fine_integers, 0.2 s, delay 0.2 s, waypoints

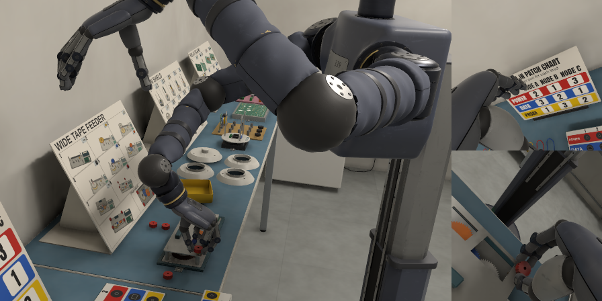R 383 -7 53, 0 1 -100, -100 5 0, 13, tips 15 33 124, 24 60 125, 6 61 124, -10 42 56, -22 41 51. L 561 254 502, 0 0 -100, -100 0 0, 96, tips 15 12 123, 21 -106 124, 4 -106 125, -13 -107 122, -28 -104 102. Base. Camera 475 1068 699, -12 -93 -35, -99 10 7
38267,-741,5338,-21645,22705,108,1307,1506,3287,12357,2386,6039,12514,628,6149,12448,-1008,4204,5612,-2179,4133,5077,56053,25410,50202,22219,-22205,-18,9600,1509,1201,12308,2106,-10566,12423,400,-10620,12530,-1251,-10691,12154,-2811,-10438,10222,0,0,0

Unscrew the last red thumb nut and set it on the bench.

38197,-642,5548,-28118,13995,40,57,1662,5024,11722,2217,5129,12153,599,5291,12095,-964,4087,5695,-2140,4134,5071,55962,25374,50266,22216,-22211,-9,9600,1509,1201,12308,2106,-10566,12423,400,-10620,12530,-1251,-10691,12154,-2811,-10438,10221,49,-6,2
